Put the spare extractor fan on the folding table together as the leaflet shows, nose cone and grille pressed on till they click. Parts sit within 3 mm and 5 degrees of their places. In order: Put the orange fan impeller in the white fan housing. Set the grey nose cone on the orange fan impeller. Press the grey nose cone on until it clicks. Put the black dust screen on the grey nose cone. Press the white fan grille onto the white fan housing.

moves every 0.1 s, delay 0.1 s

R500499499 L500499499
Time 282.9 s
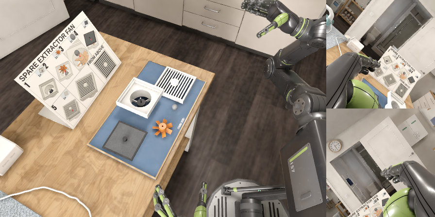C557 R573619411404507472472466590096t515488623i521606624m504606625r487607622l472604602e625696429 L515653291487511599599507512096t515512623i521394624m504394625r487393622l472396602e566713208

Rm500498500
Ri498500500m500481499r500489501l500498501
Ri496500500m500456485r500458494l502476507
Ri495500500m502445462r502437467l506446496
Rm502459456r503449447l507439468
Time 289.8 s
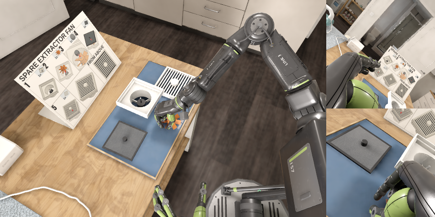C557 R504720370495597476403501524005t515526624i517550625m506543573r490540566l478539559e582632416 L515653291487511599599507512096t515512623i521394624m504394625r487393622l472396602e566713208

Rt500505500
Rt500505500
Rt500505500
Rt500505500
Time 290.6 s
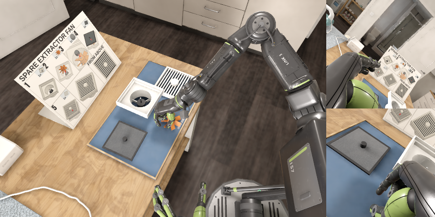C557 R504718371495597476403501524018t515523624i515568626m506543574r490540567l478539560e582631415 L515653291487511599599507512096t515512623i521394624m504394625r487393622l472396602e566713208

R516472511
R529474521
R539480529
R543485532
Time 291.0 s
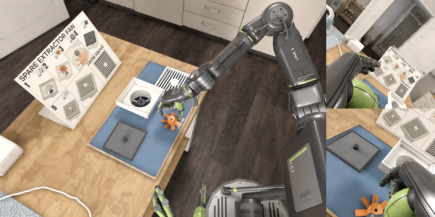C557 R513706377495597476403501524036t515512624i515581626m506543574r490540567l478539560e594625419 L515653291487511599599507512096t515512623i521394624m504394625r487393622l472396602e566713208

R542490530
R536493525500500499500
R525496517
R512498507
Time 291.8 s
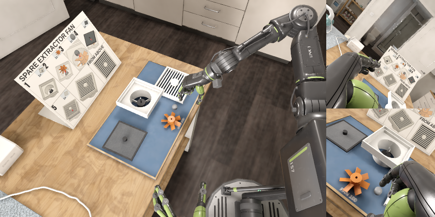C557 R530702391496597476403502524036t515511624i515581626m506543574r490540567l478539560e623637431 L515653291487511599599507512096t515512623i521394624m504394625r487393622l472396602e566713208

R502499503500501500500
R502499507500502501500e504509502
R501499511500503501500e508515505
R502500515500505501500e510520506
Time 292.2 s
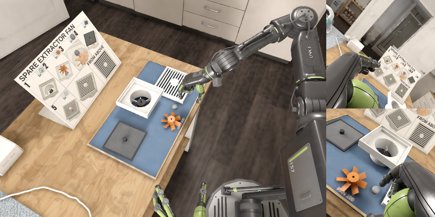C557 R531702393494597476403501526036t515511624i515581626m506543574r490540567l478539560e624638432 L515653291487511599599507512096t515512623i521394624m504394625r487393622l472396602e566713208

R502502517500506501500e512526507
R501504516499506501500e508531506
R500507514498506501500e505537505
R498509510498505500500e502542505
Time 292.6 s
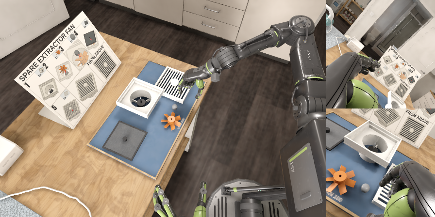C557 R531704401491596475406500534036t515511624i515581626m506543574r490540567l478539560e628650435 L515653291487511599599507512096t515512623i521394624m504394625r487393622l472396602e566713208

R495511503498503500500e495545503
R491512496498501499500e487546500
R488511488498500499500e480544497
R484507481499498499500e474538495
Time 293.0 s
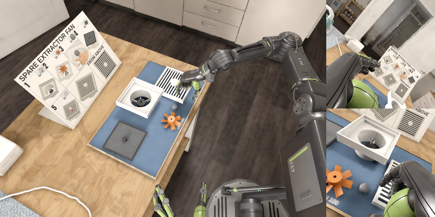C557 R527709401490595471407502538036t515511624i515581626m506543574r490540567l478539560e626669436 L515653291487511598599507512096t515512623i521394624m504394625r487393622l472396602e566713208

R482505476500496499500e468534492
R481501473501495499500e465528490
R482498472502494499500e465521489
R484496472503494500500e467515489
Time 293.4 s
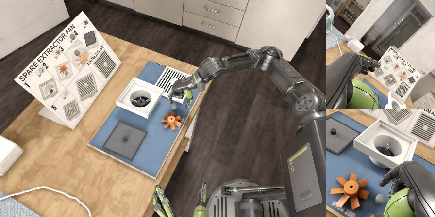C557 R519711391494595471405504532036t515511624i515581626m506543574r490540567l478539560e613684432 L515653291487511598599507512096t515512623i521394624m504394625r487393622l472396602e566713208

R486494474503495500500e471510490
R489493478503496500500e475506491
R493494484502497501500
R496496490501498501500
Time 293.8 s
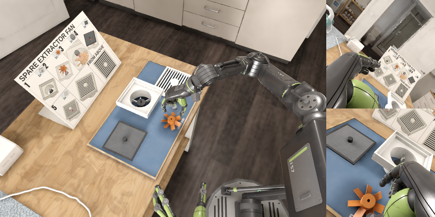C557 R514709381496597475403502525036t515511624i515581626m506543574r490540567l478539560e600689428 L515653291487511599599507512096t515512623i521394624m504394625r487393622l472396602e566713208

R499498496501499500500
hold
hold
R502508500500500501500t500505500i500497500
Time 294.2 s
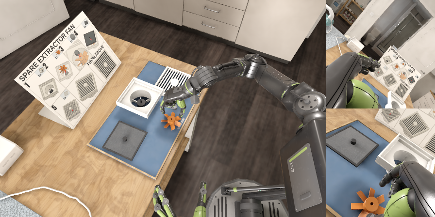C557 R513709380496597476403502524036t515511624i515581626m506543574r490540567l478539560e597689426 L515653291487511599599507512096t515512623i521394624m504394625r487393622l472396602e566713208

R502517500t500506500i500495500
R501521500
R501519499t500504500i500494500
R501514499t500504500i500494500
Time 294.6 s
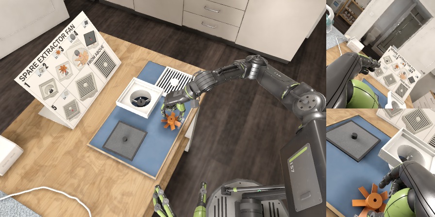C557 R513716380495597476403501524028t515517624i515577626m506543574r490540567l478539560e600691427 L515653291487511599599507512096t515512623i521394624m504394625r487393622l472396602e566713208

R501508499i500494500
R501503499t500504500i500494500
Rt500504500i500494500
Rt500504500i500493500
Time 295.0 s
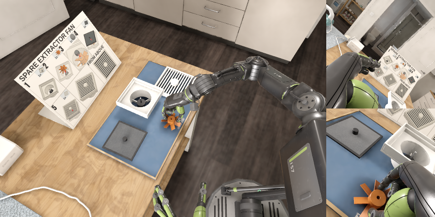C557 R513720380495597476403501524020t515521624i515570626m506543574r490540567l478539560e601693427 L515653291487511599599507512096t515512623i521394624m504394625r487393622l472396602e566713208

Rt499504500i500493500
Rt500501500i500498499
Rt500505499i501493498m500500499r500500499l501500499
Rt501511497i502488496m500500497r500500497l501500497
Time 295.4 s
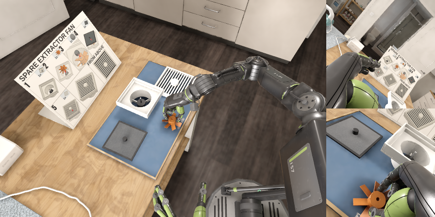C557 R513720380495597476403501524017t515523625i515566626m506543574r490540567l478539560e601693427 L515653291487511599599507512096t515512623i521394624m504394625r487393622l472396602e566713208

Rt501515496i502485495
R501498500i502486496m500500497r500500497l501500497
R501492500t501515497i502486496m500500497r500500497l501500497
R500484500t500510498i501490498m500500497r500500497
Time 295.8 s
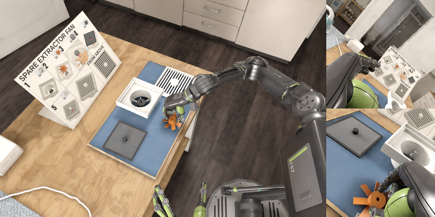C557 R513719380495597476403502524015t515524624i515564625m506544571r490540563l479539557e601693427 L515653291487511599599507512096t515512623i521394624m504394625r487393622l472396602e566713208

R500475499t500506499i501494499m500500497r500500497l500500498
R500468500m500500497r500500497l500501498
R495460503i501493498m500500497r500501498
R488457507
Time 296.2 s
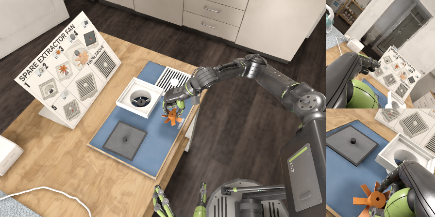C557 R512708380495597476403501524016t515524624i515565626m507544567r490540559l479540554e598690427 L515653291487511599599507512096t515512623i521394624m504394625r487393622l472396602e566713208

R477465514m500501499l500501499
R468477521r499501499
R462489526
R460496527t500508498i501492498m500500499r499501499
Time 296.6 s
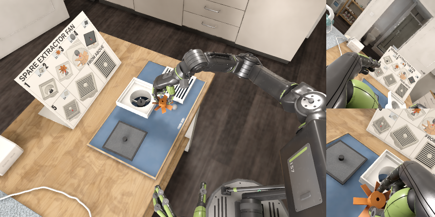C557 R501695388496597475403502524016t515524624i515565625m507545565r490541558l479541553e588686423 L515653291487511598599507512096t515512623i521394624m504394625r487393622l472396602e566713208

R461500526t501510498i502490497r500501499l500501499
R465501524t501511498i502489497m500500498r500501498
R473503519t501513498i502488497
R480505514t501514497i502487496r500501499l500500499
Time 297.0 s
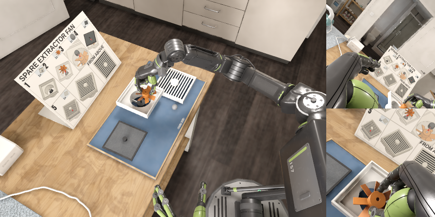C557 R484695398496597475403502523016t516524624i515564625m507545564r490542557l478542552e577683417 L515653291487511599599507512096t515512623i521394624m504394625r487393622l472396602e566713208

R488506509t501515497i502486496r500501499
R495507504
R499504501t500512497i501488496
R500501500t500507498i501492498
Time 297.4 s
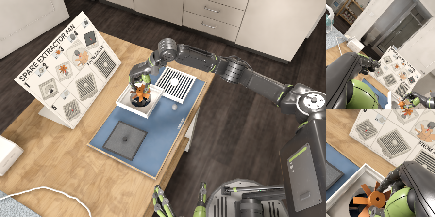C557 R479699402496597475403502524015t516525624i515565625m507545563r490543556l478542551e574683415 L515653291487511599599507512096t515512623i521394624m504394625r487393622l472396602e566713208

Rt500506499i501493499r500500501l501500501
Rm500500501
R501500499
R500504498i501493498r500499501l500499501
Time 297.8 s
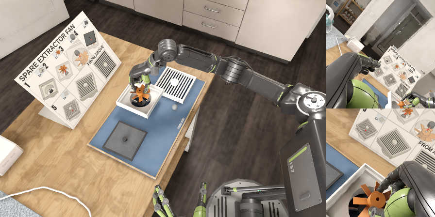C557 R479699402495597475403501524016t516524624i515565626m507545564r490543557l478542552e574683414 L515653291487511599599507512096t515512623i521394624m504394625r487393622l472396602e566713208

R500509498500500499500
R500512498
R501511499
R501508499
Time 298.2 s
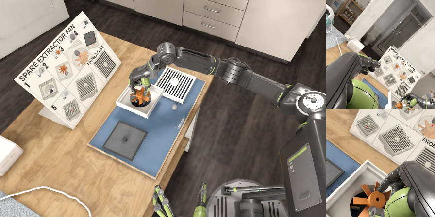C557 R478703401496597475403502524016t516523625i515565626m507545564r490542558l478541552e574684414 L515653291487511599599507512096t515512623i521394624m504394625r487393622l472396602e566713208

R501506500
R501506499
R501507499e503500502
R501508499e503501502
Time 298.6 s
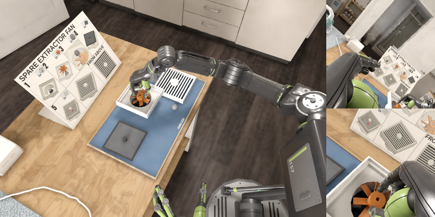C557 R478707401496597475403502524016t515523625i515565626m507545564r490542558l478541552e575686414 L515653291487511599599507512096t515512623i521394624m504394625r487393622l472396602e566713208

R501509500
R502511500
R501511499
R501509499
